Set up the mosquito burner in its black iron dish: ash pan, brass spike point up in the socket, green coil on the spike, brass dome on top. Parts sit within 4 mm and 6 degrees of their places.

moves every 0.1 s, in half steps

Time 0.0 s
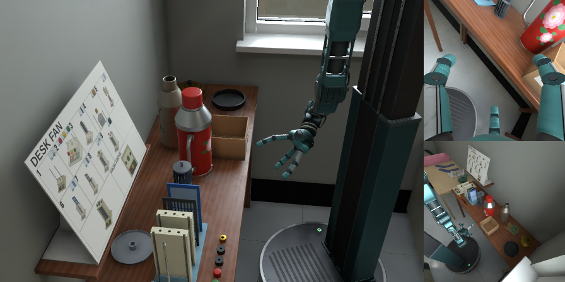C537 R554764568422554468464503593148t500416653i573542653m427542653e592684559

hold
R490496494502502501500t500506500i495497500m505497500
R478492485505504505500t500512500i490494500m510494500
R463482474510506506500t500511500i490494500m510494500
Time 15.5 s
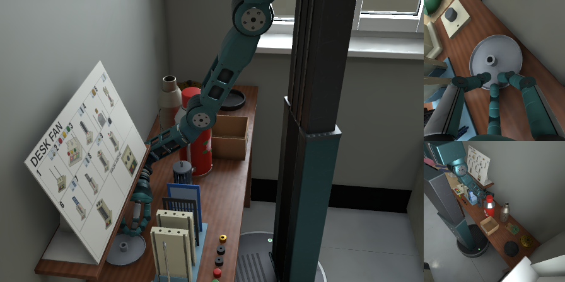C537 R438767489485574435472560575015t500484653i513508652m487508652e492692541

R504504505503496501500m492505503
R503504503
hold
hold
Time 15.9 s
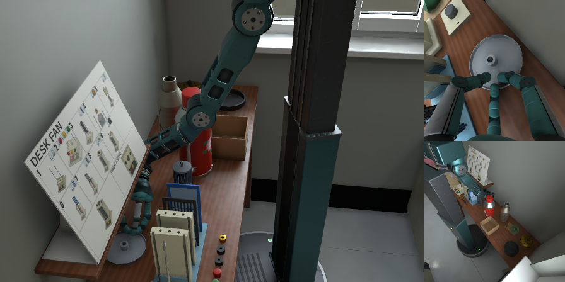C537 R438767490486575435471560575015t500484653i513508652m487508652e492692541

R498502494502502499500
R492500488501504497500
R490502484499504498500m492504503
R490504484500504500500
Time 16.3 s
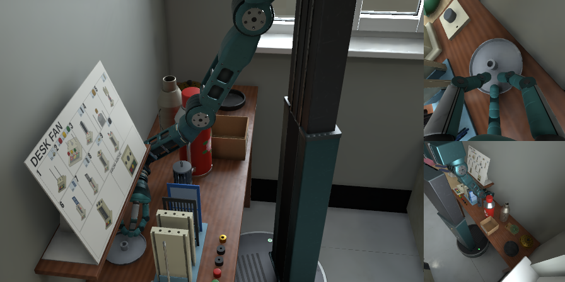C537 R437766487485575436474560576017t500484653i513508652m483510653e491692540

R494506489500504500500m495503502
R498508494m496502502
R501510497500500500500m497502502
R503512501m497502502
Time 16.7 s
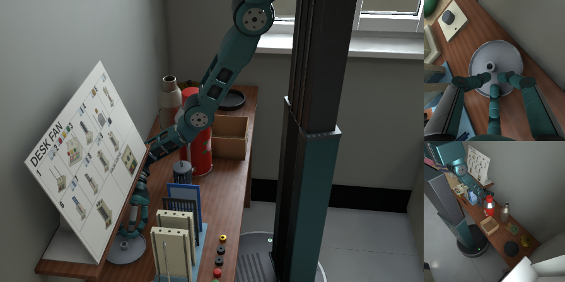C537 R436767486485575436475560576015t500484653i513508652m486508653e490691539

R505510509501496502500
R506508517504492505500m495503502
R510506522507488508500
R513506525508484512500m492505503
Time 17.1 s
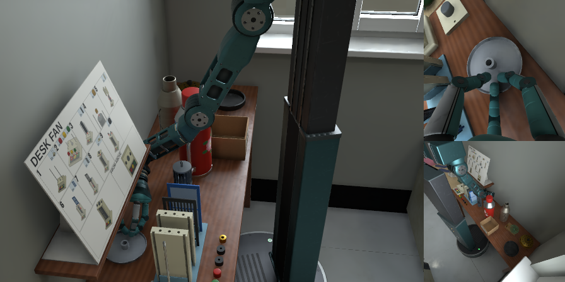C537 R437768490486577438468556576012t500484653i513508652m489506651e491691540

R514504527510482516500
R514504527512482517500m490506504
R511504526513482519500m489506504
R509506525514480521500m488507504
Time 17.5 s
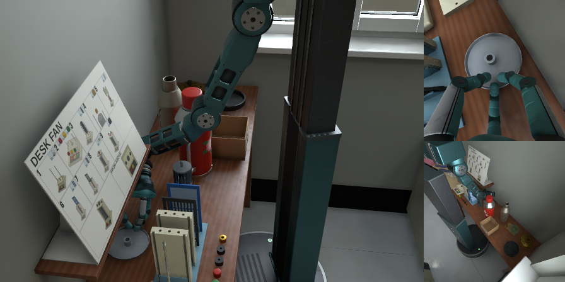C537 R439767495483580442451544575012t500484653i513508652m490506651e495693541

R507506525515480520500
R507506525517482519500m487508505
R507506525517482517500m486508506
R507506525517482517500m486508506
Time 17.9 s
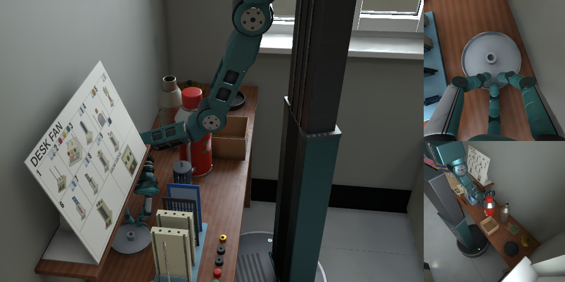C537 R440767500478583449436527572013t500484653i513508652m489506651e500695542

R507508525517482517500m485509506
R507508525518480515500
R507510527518478515500m484509506
R507510527517478513500m484509506
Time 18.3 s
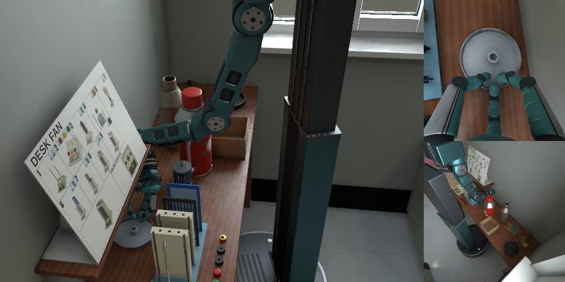C537 R441768506474586456423510563013t500484653i513508652m489506651e503696542

R508510529519478510500m483510506
R509510531518478509500m482510506
R511510532517476507500
R511512532517474507500m481511507
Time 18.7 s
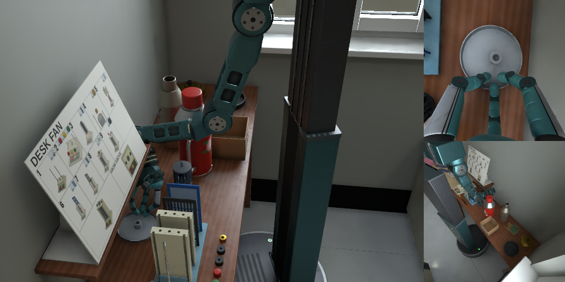C537 R442768512475589462413497550013t500484653i513508652m488507651e504697542

R512512534515474507500
R512512534515474505500
R510512535515474505500m481511506
R508512535512476504500
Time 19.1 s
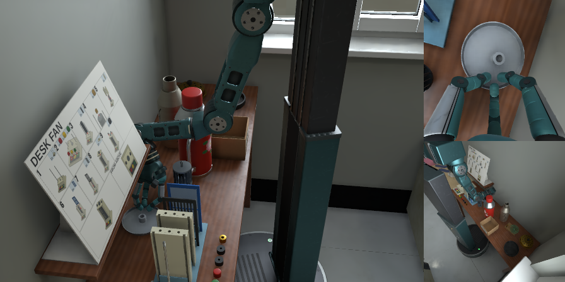C537 R444768518476591466406486531014t500484653i513508652m488507652e504697542

R507512533508478504500m480511506
R505512528508482504500
R505512521505486502500
R505510513503492501500m481511506
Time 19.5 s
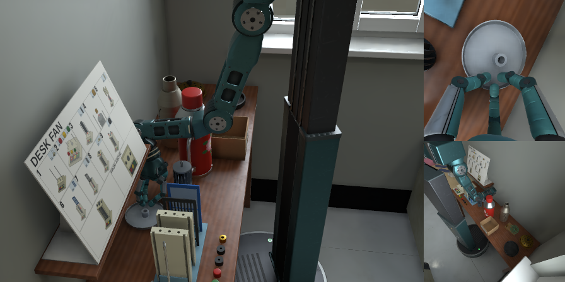C537 R444768523476591466403481518015t500484653i513508652m486508652e505697542

R499502503500496500500
R491494493496498501500t500497500i503502501m479512506
R488488483491500505500t500492499i508504500m476514503
R490486478488500508500t500488500i511506500m478513499
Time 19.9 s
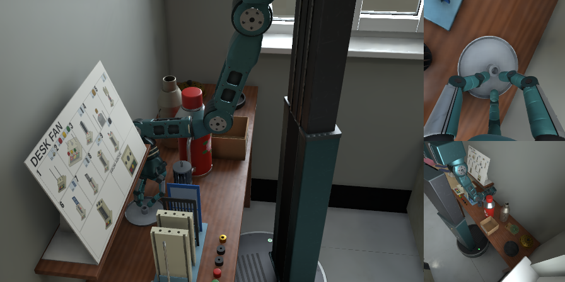C537 R443766520474589463404479518038t500479652i517510652m465520657e505697542

R496486476487498511500m495503497
R498486477488498513500m509495496
R503488478489498512500t500498500m515492497
R502488480493498511500m512493498
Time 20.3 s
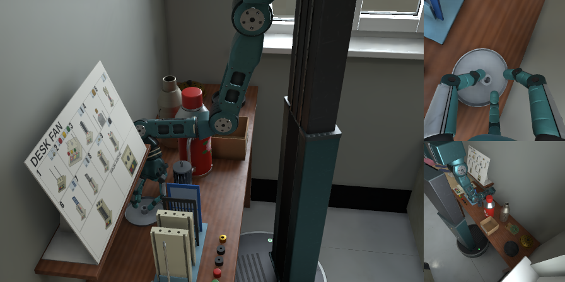C537 R442763515466583455406472519044t500472653i524514652m471517653e509698542

R502492489496498506500
hold
hold
hold
R500508506503500497500
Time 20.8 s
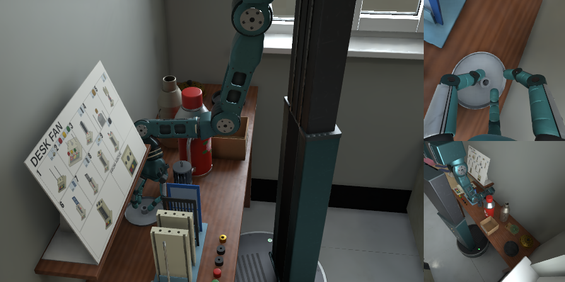C537 R442762514465582454406471519041t500471653i524514652m475514653e510698542

R501516508505500496500
R501520504
R500522500504500499500
R499518498
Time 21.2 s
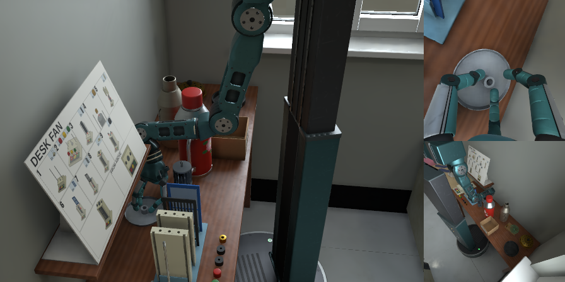C537 R443766515467584456406472518041t500471653i524514652m475514653e509698542

R497514499
R499508498
hold
Rt500502500i498499500m503498500
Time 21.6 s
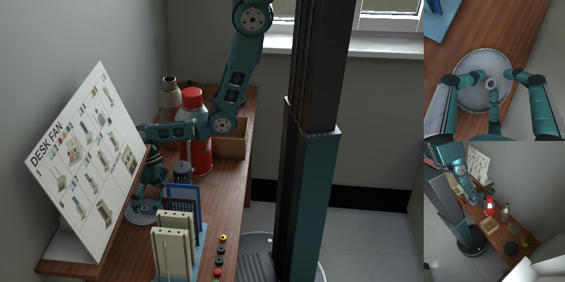C537 R442768515467584457406472518040t500472652i524514652m475514653e508698542

Rt500508500i493496500m508496500
Rt500502499i498499499m503498499
Rt500506498i493496497m507496497
Rt500509497i488493495m512493495
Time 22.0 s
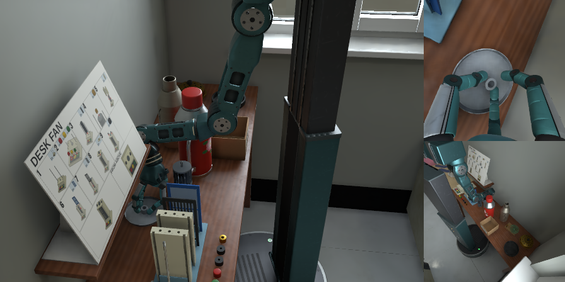C537 R442768514467584457406472518027t500478651i518511651m482511651e508698542

Rt500500501i500500501m500500501
Rt500496501i500500502m497502501
Rt500501500i503502502m501499500
Rt500506498i495497498m508496497
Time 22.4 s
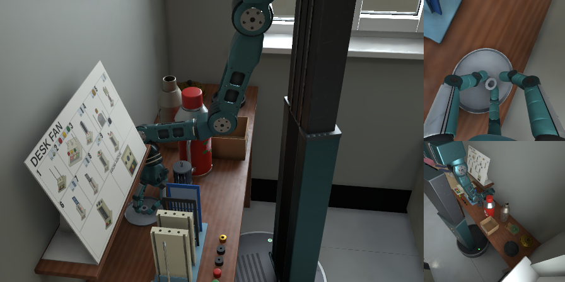C537 R442768515467584457406472518026t500477652i517510652m481511652e508698542

Rt500511496i489494494m513492494
Rt500510496m513493494
Rt500510496i493496496
Rt500510496i497498499
Ri499499500m512493494
